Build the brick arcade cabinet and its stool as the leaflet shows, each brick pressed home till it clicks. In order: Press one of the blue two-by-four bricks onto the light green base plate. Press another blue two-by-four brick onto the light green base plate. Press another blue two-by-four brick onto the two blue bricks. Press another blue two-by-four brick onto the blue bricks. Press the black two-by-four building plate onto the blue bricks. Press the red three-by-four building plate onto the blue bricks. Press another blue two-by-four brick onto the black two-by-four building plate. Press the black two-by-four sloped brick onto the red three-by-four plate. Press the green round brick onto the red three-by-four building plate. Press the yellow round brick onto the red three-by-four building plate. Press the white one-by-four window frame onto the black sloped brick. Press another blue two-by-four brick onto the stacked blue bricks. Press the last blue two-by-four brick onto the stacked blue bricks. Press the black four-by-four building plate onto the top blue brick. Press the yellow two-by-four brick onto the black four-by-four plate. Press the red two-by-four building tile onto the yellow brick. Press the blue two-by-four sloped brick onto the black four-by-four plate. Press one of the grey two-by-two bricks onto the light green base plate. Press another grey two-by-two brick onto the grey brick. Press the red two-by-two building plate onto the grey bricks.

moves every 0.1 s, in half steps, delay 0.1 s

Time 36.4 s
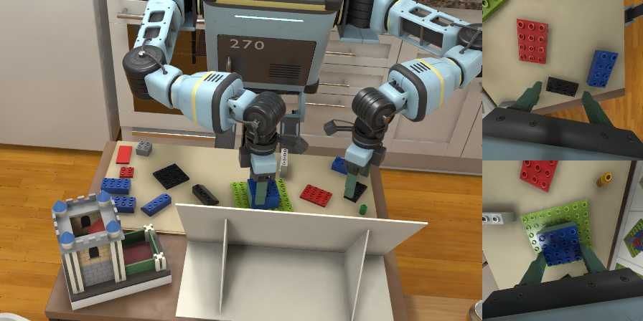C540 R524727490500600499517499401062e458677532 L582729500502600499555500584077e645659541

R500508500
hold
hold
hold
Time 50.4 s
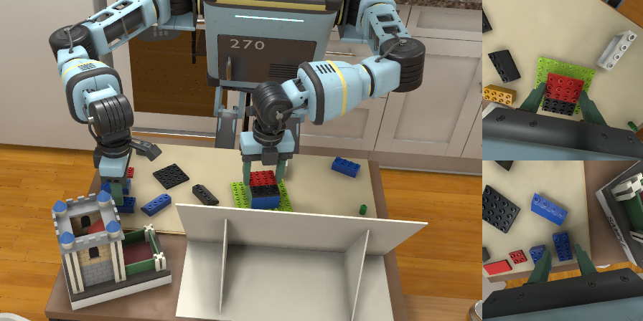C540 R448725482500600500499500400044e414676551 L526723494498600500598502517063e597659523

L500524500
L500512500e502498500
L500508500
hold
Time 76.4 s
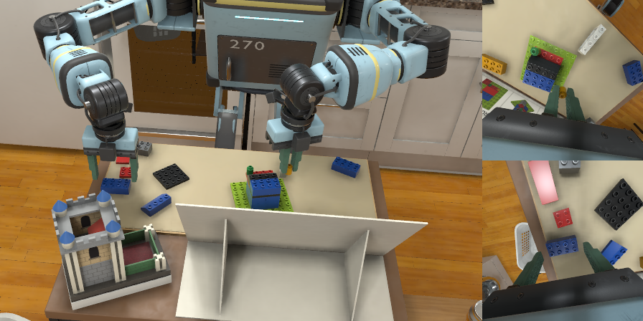C540 R443726496500600500600500498077e402674562 L536709496498600500596502529014e607651525

L469536536500516500500
L487540515500508500500
L496528504e494508498
hold
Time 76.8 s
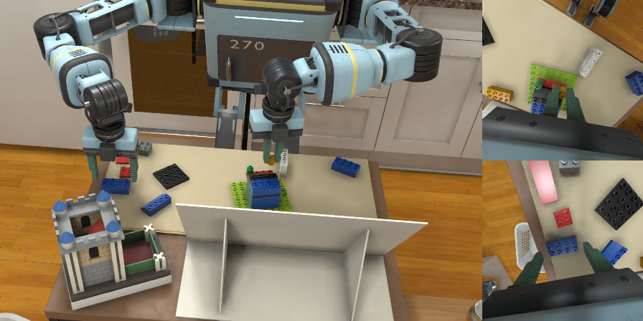C540 R443726496499600500600501498077e402674562 L531716503499600501598501519014e605654524

L500504500
L500500500
hold
hold
hold
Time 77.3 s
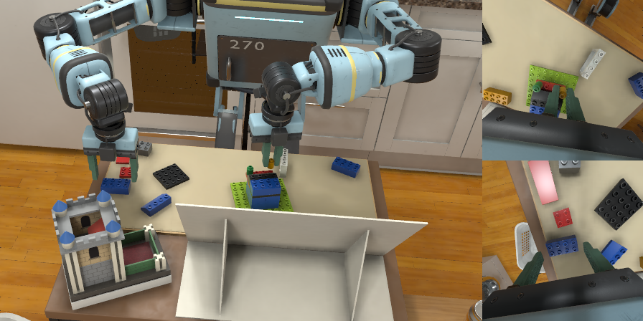C540 R443726496500600500600500498077e402674562 L531716503499600501598501519014e605654524

hold
L500504494
L501508490502500500500
L501510492
L500510496
L500506496
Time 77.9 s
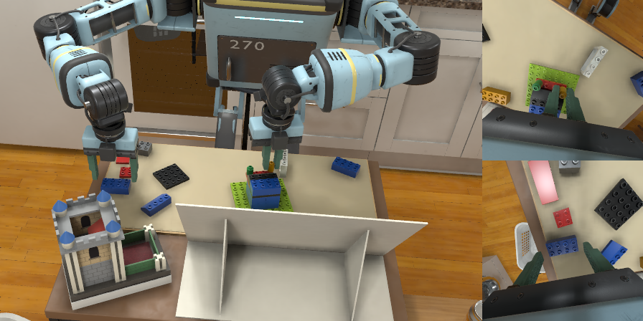C540 R443726496500600500600500498077e402674562 L531718501499600502598501519014e604655524

hold
L502502498
L502502500
L502502502
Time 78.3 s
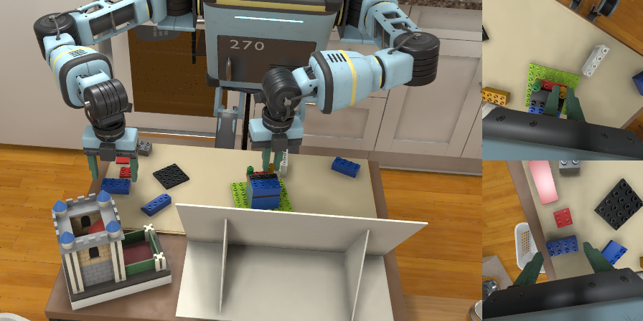C540 R443726496500600500600500498077e402674562 L531718501498600502598501519014e604656524

L500502504
hold
L496502502
L496502500
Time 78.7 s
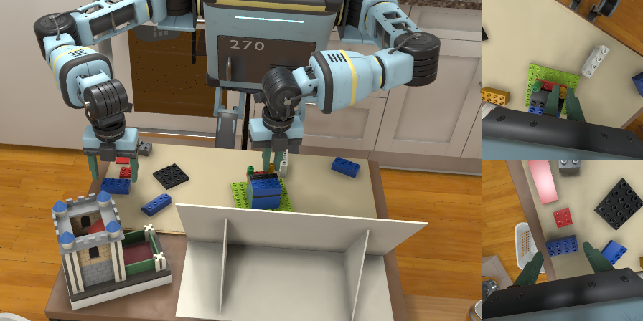C540 R443726496499600500600501498077e402674562 L531719501499600501598501519014e604656524

L498500498
hold
L502502498
L502504500
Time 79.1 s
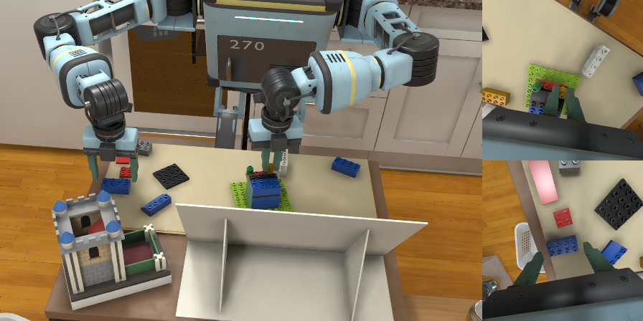C540 R443726496500600500600500498077e402674562 L531719501498600502598501519014e604656524

L502508498
L500512498
L500516500
hold
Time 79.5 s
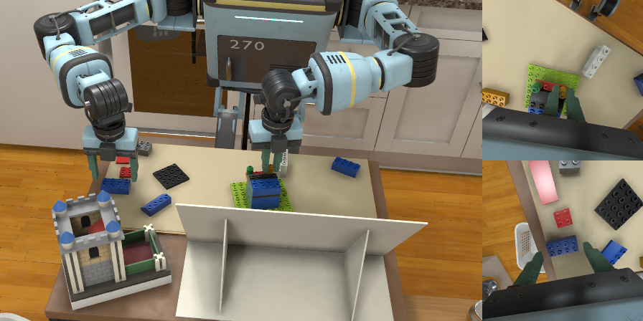C540 R443726496499600500600500498077e402674562 L531719501498600501598501519014e604656524

hold
L502506498
L502500498
hold
hold
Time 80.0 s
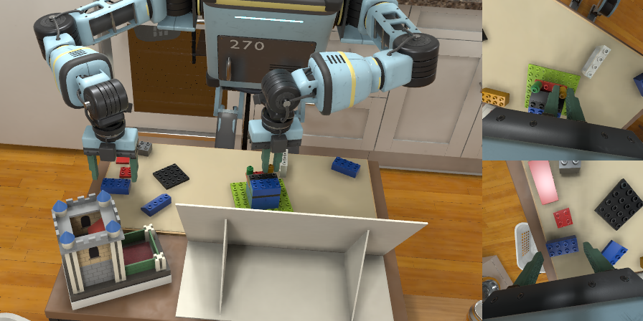C540 R442726496500600500600500498077e402674562 L531719501499600502598501519014e604656524

L500500500
hold
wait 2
L500500500500500500512
hold
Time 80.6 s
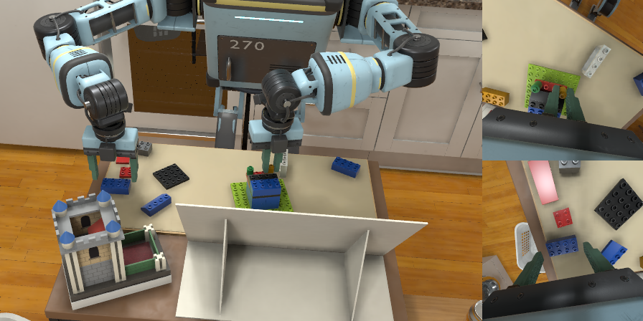C540 R443726496500600500600500498077e402674562 L531719501498600502598501519026e604656524

hold
hold
L500498500
L500490500
L500480502500498500500
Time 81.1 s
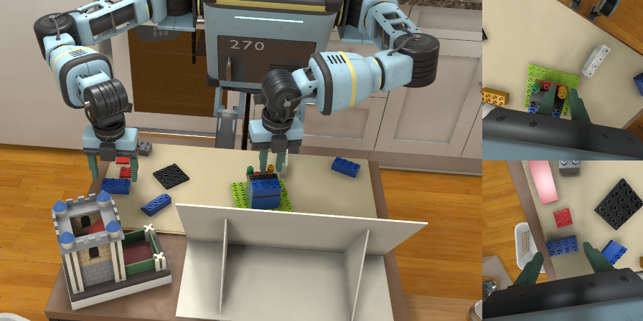C540 R443726496500600500600500498077e402674562 L531719501498600502598501519026e604656524

L502470504500484500500
L505464510500468500540e506474504
L511470521500454498540e514472507
L516482533500442498540e520476507
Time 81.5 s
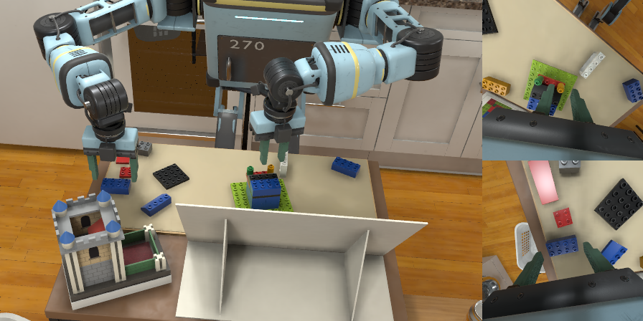C540 R443726496500600500600500498077e402673562 L532712503499600501592501540046e606651525

L519494537500436500530e526484508
L521504540502436500500e528488508
L519508537502436500500
L517516537502434500500
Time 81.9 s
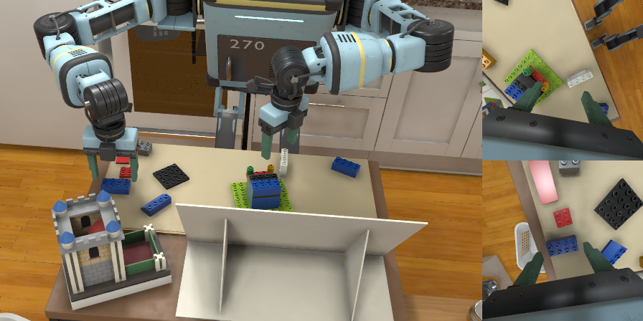C540 R443726496500600500600500498077e402673562 L536712512498600501563501578076e612648527

L518520535500436500500
L516524533500438498500e516500503
L512528525502446498500e510500501
L509530517502456500500e506504500
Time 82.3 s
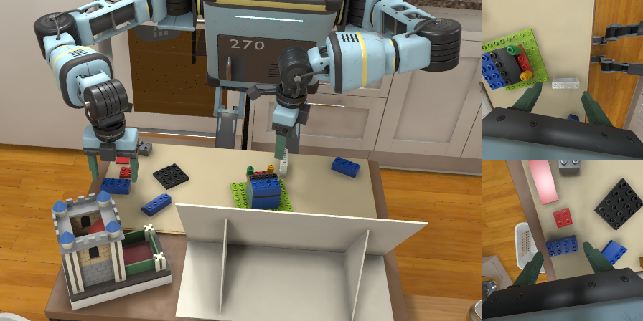C540 R443726496500600500600500498077e402674562 L539717518499600500522500598076e615648528

L503526508500470500500
L502518504500482500500
hold
hold
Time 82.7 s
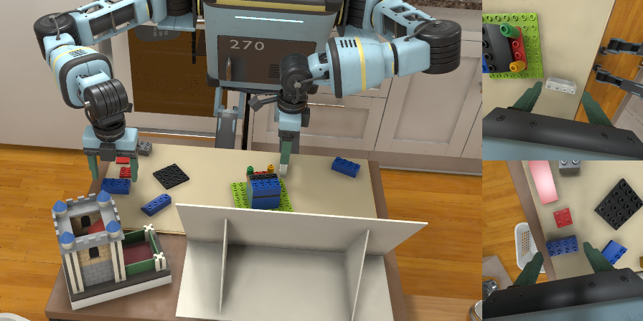C540 R443726496500600500600500498077e402674562 L540721520499600500507500600076e616650527

hold
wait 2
L500508498
L500518496
L500530496498500500500
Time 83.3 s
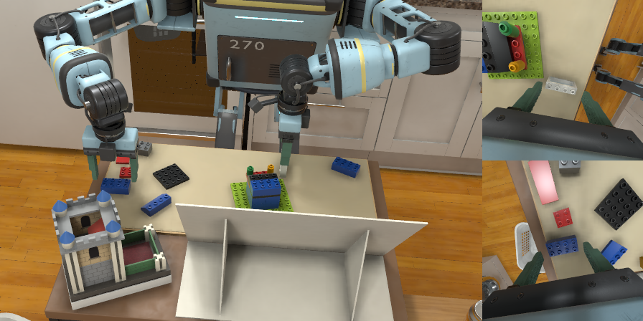C540 R443726496500600500600500498077e402674562 L540723519499600500507500600076e615651527

L500538498
L500532500
L500520500500502500460
L500510500500502500460
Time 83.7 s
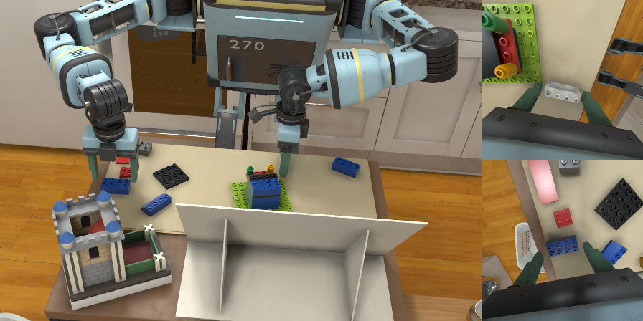C540 R443726496500600500600500498077e402674562 L540730519499600500507501600076e615654526

L500504500500500500460
hold
hold
L500500500500500500460
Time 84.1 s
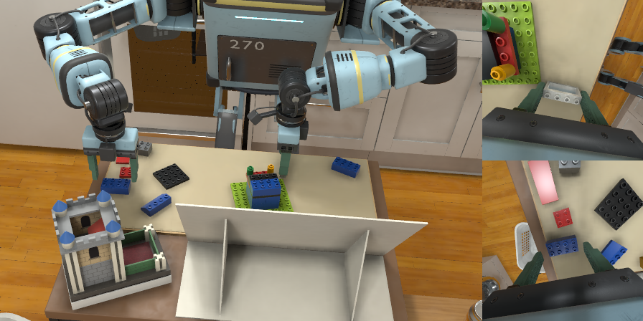C540 R443726496500600500600500498077e402674562 L540730519499600499507501600063e615655526

L500498500500500500490
L500490500500498500490
L500480498500494500490
L496468494500482500500
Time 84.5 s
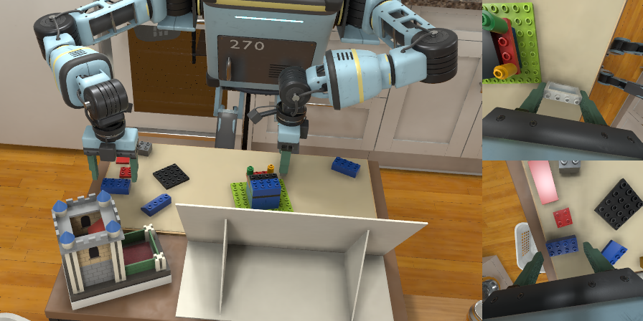C540 R443726496500600500600500498077e402674562 L540727519499600499503501600063e615654527

L491462489500466500500e490474501
L485458481502450500500e486468501
L484456475502440500500
L482456473500436500500
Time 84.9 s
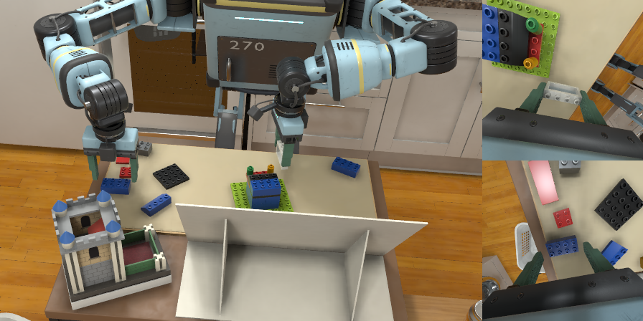C540 R442726496500600499600500498077e402674562 L537718515499600500471500596063e612648527

L484464475502434500500
L482464473502434500500
L482466471500436500500e480474503
L482468471500434500500e476474502
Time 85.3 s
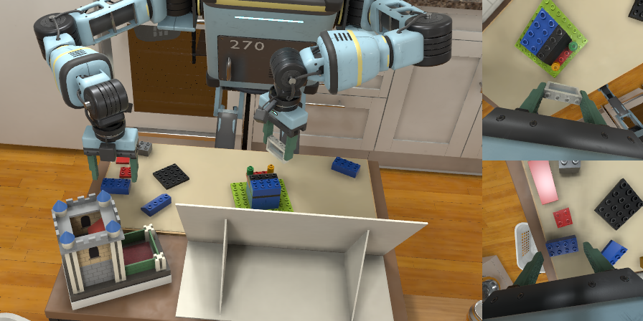C540 R443726496499600500600500498077e402674562 L533710508499600500425499566063e608644527

L482470469500434500500e476478502
L480472465500434500500e474486500
L483476461500434500500e472488500
L483486457502434502500e466492498
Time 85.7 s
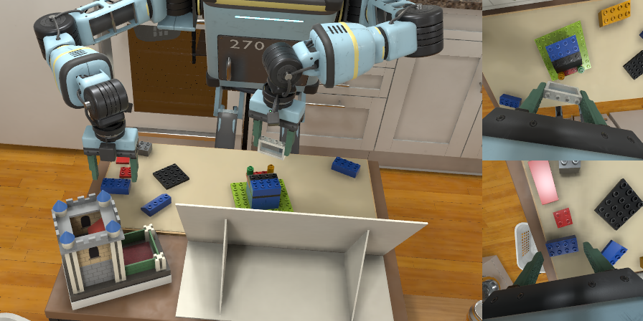C540 R443726496499600500600501498077e402674562 L529704500499600501402499521063e602640527

L483496453502438502500
L485508457500446500500
L490522469500458500500
L495526484500476500500
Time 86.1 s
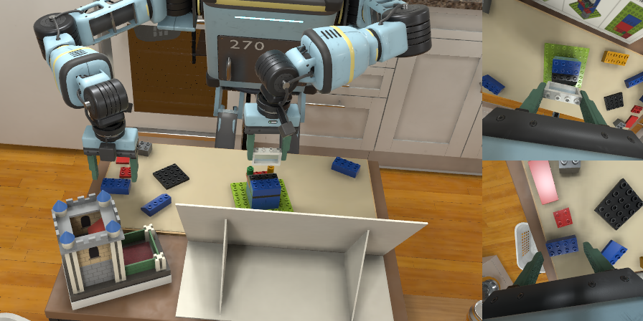C540 R442726496499600500600501498077e402674562 L526707492498600501401499484063e595641526

L500524494500490500500
hold
L500504500
hold
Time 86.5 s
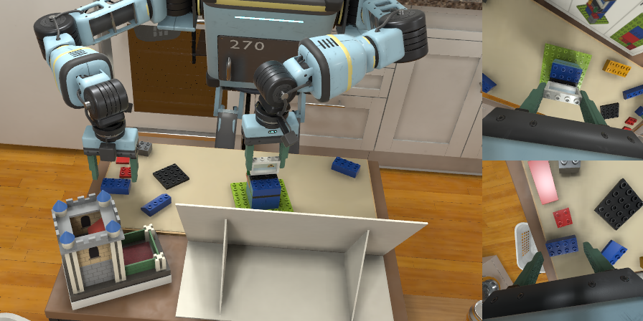C540 R443726496500600500600500498077e402674562 L526709492499600501402499482063e595643526

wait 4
L500506496498500498500
L500510494496500496500
L498512496
L498508498
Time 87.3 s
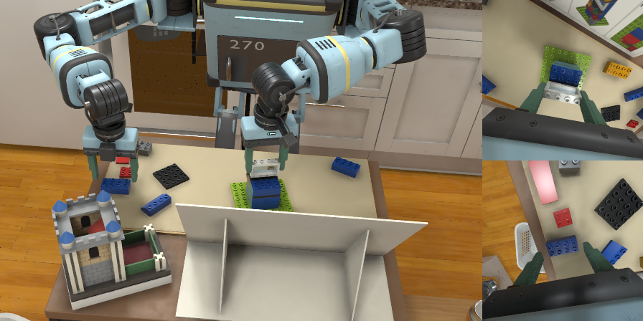C540 R443726496500600500600500498077e402674562 L526711491500600500402500482063e594644526

L500506498
L500504496
hold
L502504498
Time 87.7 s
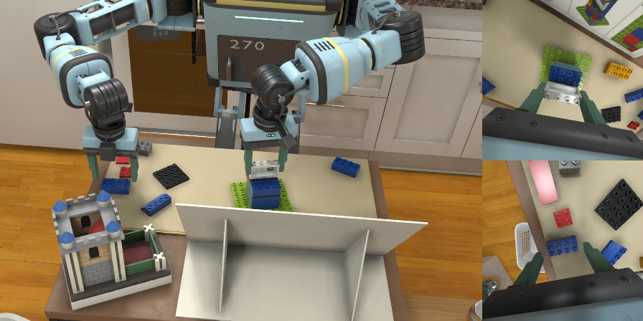C540 R443726496500600500600500498077e402674562 L526711491501600500402501482063e594644526

L502504500
L502504502
L500504502
L498504502
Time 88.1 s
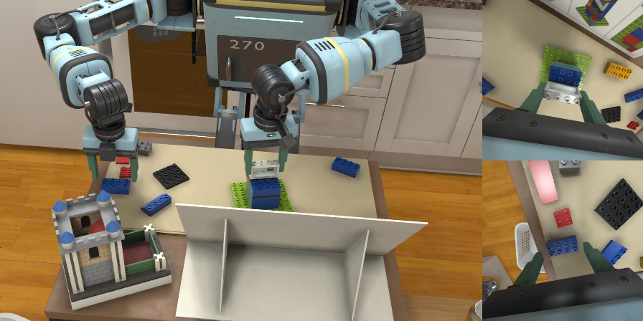C540 R443726496500600500600500498077e402674562 L526711491500600499402500482063e594644526

hold
L498504500
L500504500
L502504500
L502510500
L500518500e496500500
L500528500e496508498
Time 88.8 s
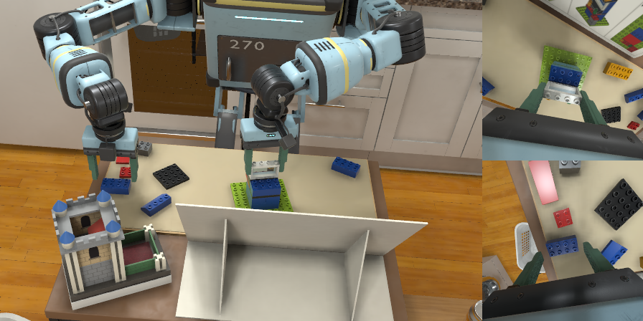C540 R443726496499600500600500498077e402674562 L526712491500600499402500482063e594644526

L500532500e496514496
L500534500
L500532500
L500518500
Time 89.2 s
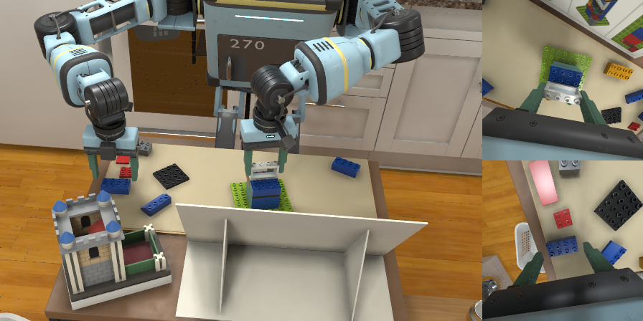C540 R443726496499600500600501498077e402674562 L526712491500600499402500482063e593644526

L502506500
L500504500
L500502500
hold
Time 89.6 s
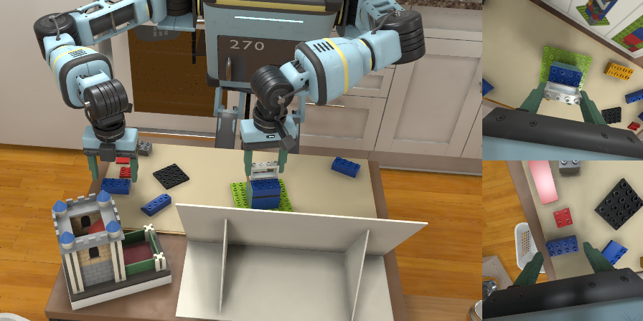C540 R443726496499600500600500498077e402674562 L526712491500600499402500482063e594644526

hold
R500506500
R500514502 L500500500500500500512
R500524502
R500532502498500500500
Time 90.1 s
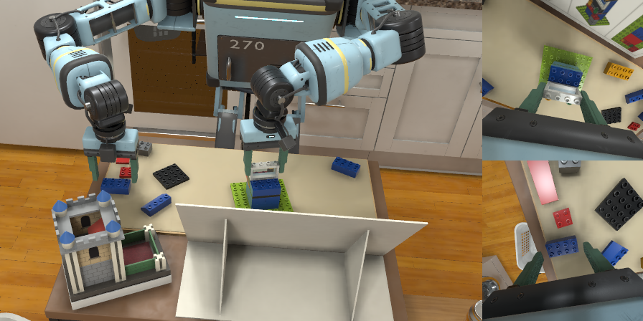C540 R443729496499600500600501498077e402675563 L526712491501600499402500482075e594644526

R500528500
R500518500500500500460
R500508500500500500460
R500504500500500500460
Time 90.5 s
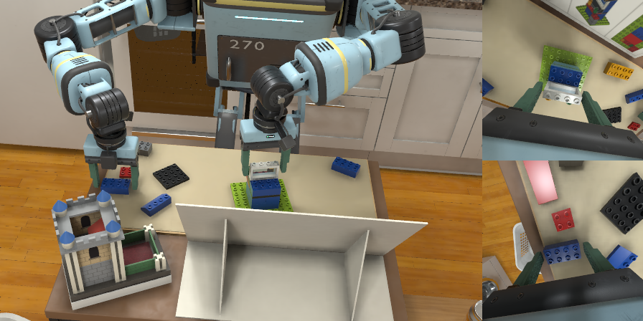C540 R443733496500600499600500498063e402677563 L526712491500600499402500482075e594644526

R500500500500500500460
R500500500500500500490 L500498500
R500490500500500500490 L500490500
R504478498500500500490 L502476502
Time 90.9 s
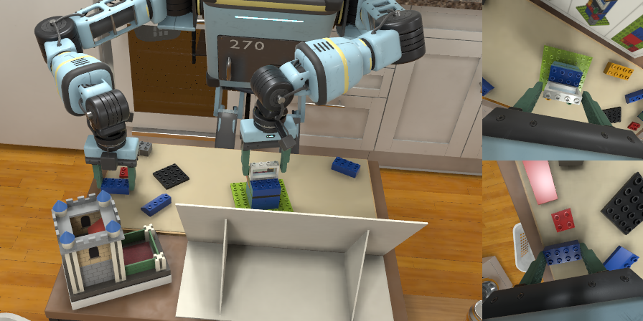C540 R443732496499600499600500498062e402676563 L526711491501600499402500482075e594643526

R526468494500498500500 L506454504500504500500
R553462488500496500500e524484470 L517442511500510502503
R580462479500494500500e541482453 L550464528500518502500
R598464475502494500500e556486442 L585498546500526500500e593482516
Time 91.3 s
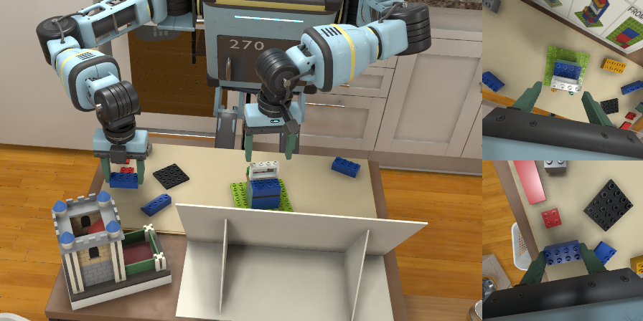C540 R453725493500600499600500501062e407673557 L531702494500600499401500489078e601638528

R612468474502494500500e569490437 L599528553502534500500e607500519
R616468472500492500500e576488439 L598544555502538500500e605516523
R614470472500492500500e584486442 L598556555500540498500e602526527
R614470472500492500500e590484446 L598556555500540498500e598528533
